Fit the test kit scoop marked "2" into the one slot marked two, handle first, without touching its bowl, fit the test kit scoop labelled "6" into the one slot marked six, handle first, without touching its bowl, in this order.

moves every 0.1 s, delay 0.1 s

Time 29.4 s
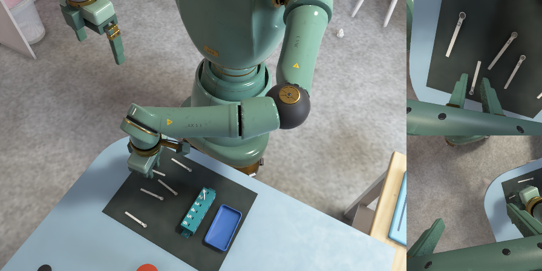C558 R441630387499600500580501440110e411581453 L466694345496600501462500407024e540631350

hold
L500498501499500497503
L500497501497500493507
L500495500495500488500
L500495501493500483504
L500494501491500478500
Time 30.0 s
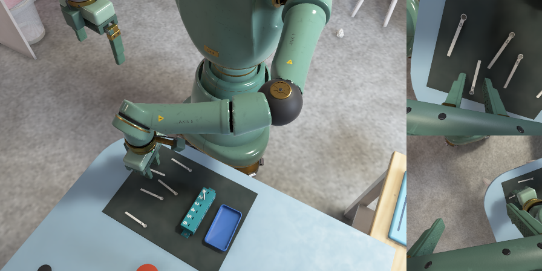C558 R441630387499600500580501440110e411581453 L466693345507600497462500407031e534628352

L500494501490500475500
L500494501490500476500
L499495500491501480503
L500497500494501486500
L500498501496500491500
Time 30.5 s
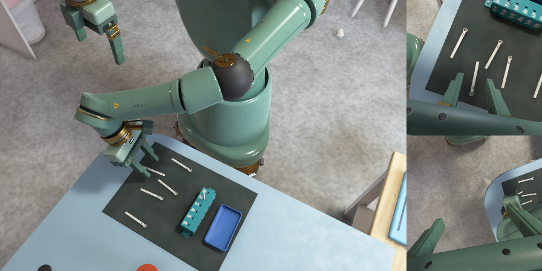C558 R441630387499600500580501440110e411581453 L465690345546587481462500407038e510624365

hold
L500499501499500499500
hold
hold
L501502500500500500489
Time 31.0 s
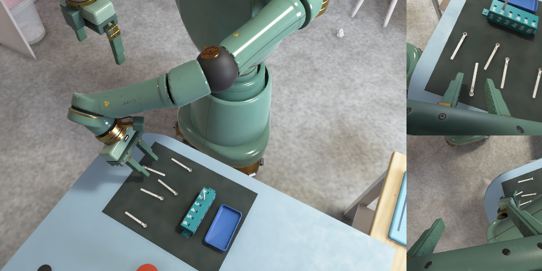C558 R441630387499600500580501440110e411581453 L465689345553582478462500407038e505625369

L501504500500500500477
L500505500
L500506500
L500505500
L500503500
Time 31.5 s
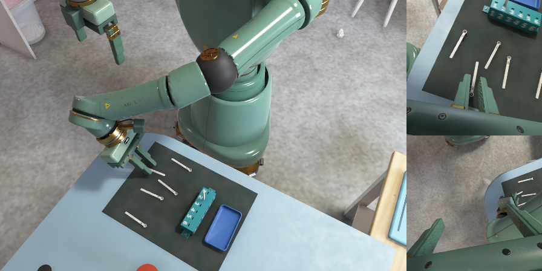C558 R441630387499600500580501440110e411581453 L465691345553582478462500407015e505627370

hold
hold
L500501500500500500496
hold
hold
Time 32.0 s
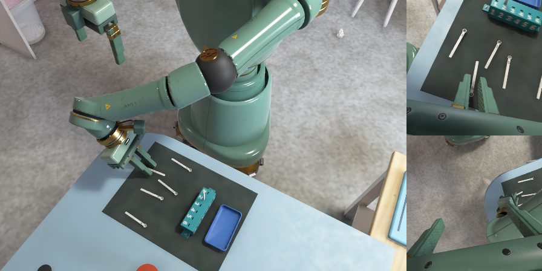C558 R441630388499600500580501440110e411581453 L465692345553582478462500407010e504628370

L501501501500500500490
hold
hold
hold
L500498501
L501495502
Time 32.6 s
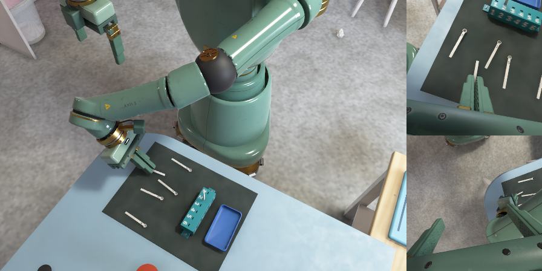C558 R441630388499600500580501440110e411581453 L465692345553582478463499407004e504628370

L502489503501501501500
L502484503501501502500
L504482499503500506500
L507482493505500512500
L510484486508501518500
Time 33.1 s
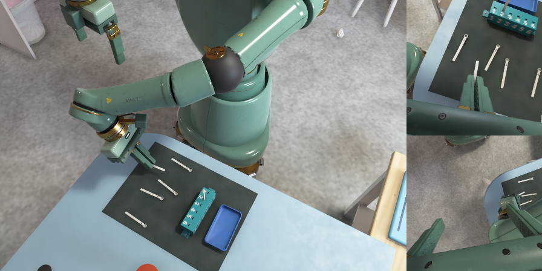C558 R441630388499600500580501440110e411581453 L466686346549585479461500408004e509622365

L513486480510502523500
L515488476512502526500
L516489473513502528500
L517490472512503528500
L518490472512503528500
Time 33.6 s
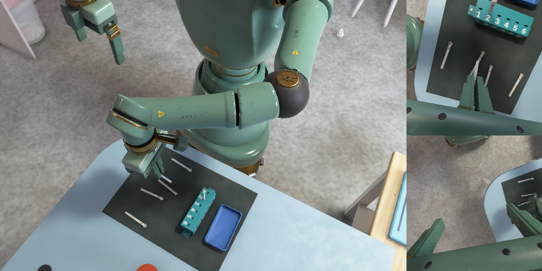C558 R441630387499600500580501440110e411581453 L473679334508600496458500409004e540622349

L519491471513502528500
L520493470514502527500
L520494470513503527500
L520495471513503527500
L518497474512502524500
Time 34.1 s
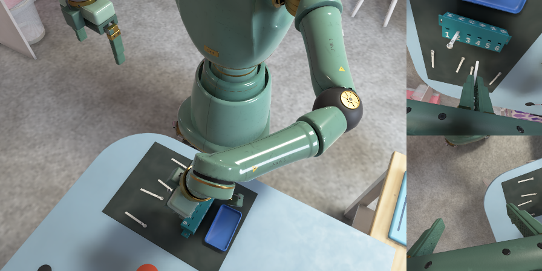C558 R441630387499600500580501440110e411581453 L483675318458588522453499412004e566632348

L515499478510502520500
L510502485507502514500
L506503491505501509500
L502503497503500505500
L501502500501500502500
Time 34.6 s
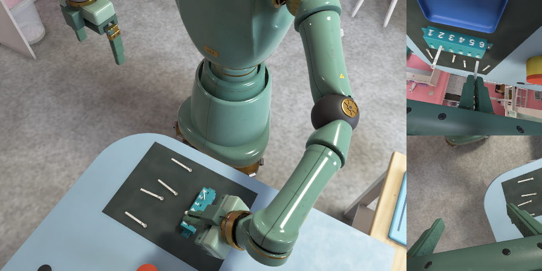C558 R441630387499600500580501440110e411581453 L490675308433564537450499413004e565638349

hold
L500500500
hold
hold
hold
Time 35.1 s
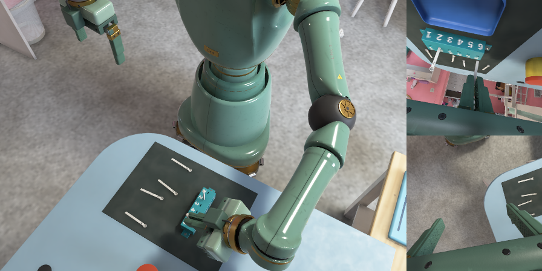C558 R441630387499600500580501440110e411581453 L491676307432563538450499413004e564638349

L500500501
L500501501
L501503501501500500500
L501504501
L500505501
L500505501
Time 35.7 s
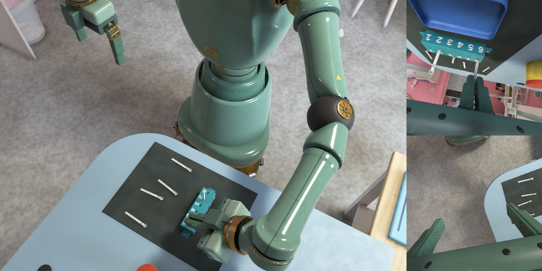C558 R441630387499600500580501440110e411581453 L491678308432563539450500413004e564639350

L500504500
L500504500
L500504500
L501505500
L501505501
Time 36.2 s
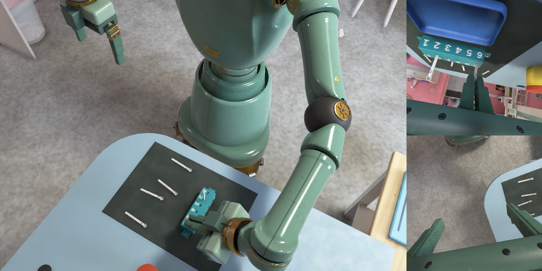C558 R441630387499600500580501440110e411581453 L491681308432563539450500413004e563640350

L500505501
L500504500
L500504500
L500503500
L500502500
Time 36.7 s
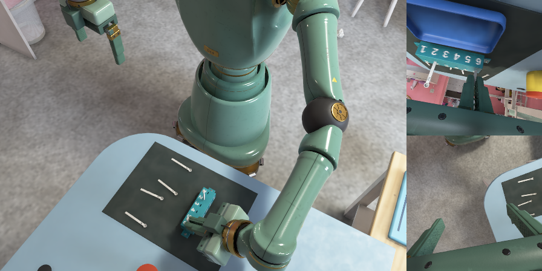C558 R441630387499600500580501440110e411581453 L491684308432563539450500413004e562641350

hold
hold
L500501501500500500534
hold
hold
L501499500
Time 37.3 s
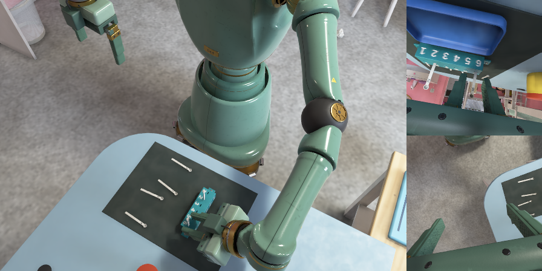C558 R441630387499600500580501440110e411581453 L491684308432562539450500413038e562642350

hold
L502496499499500499500
L504493498498500497500
L507487497497500495503
L510481495496500493510
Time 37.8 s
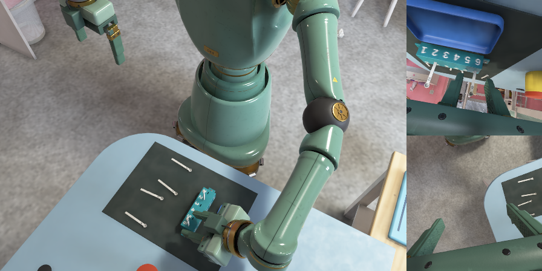C558 R441630387499600500580501440110e411581453 L492683307433564538450499413038e563641350

L515474493494500489500
L517468492492500486509
L516467492492500486500
L514472493493500487503
L510480495494500490500
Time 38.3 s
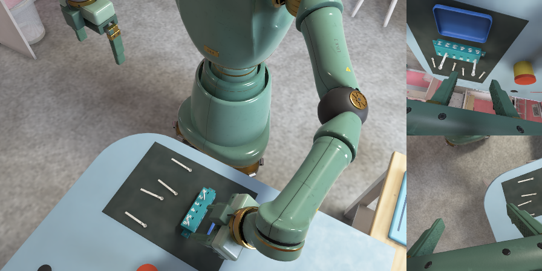C558 R441630387499600500580501440110e411581453 L499668303448581529451499413057e567630348

L506487497496501494500
L503493499499501497500
L501497500500500499500
hold
hold
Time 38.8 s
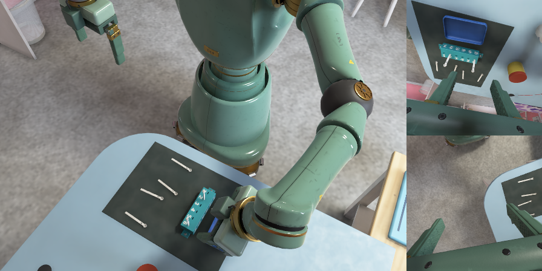C558 R441630387499600500580501440110e411581453 L502662301457587524450500413060e566625347

hold
hold
hold
hold
hold
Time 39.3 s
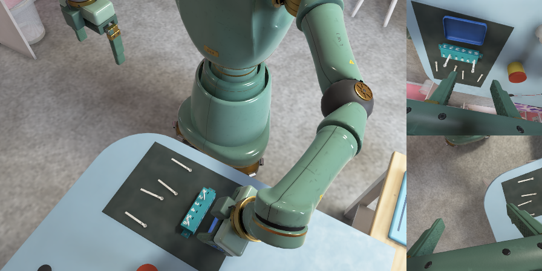C558 R441630387499600500580501440110e411581453 L502662301457587524450500413060e567625347

hold
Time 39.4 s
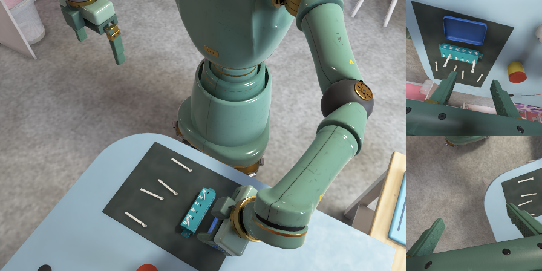C558 R441630387499600500580501440110e411581453 L502662301457587524450500413060e567625347

L500499501
done
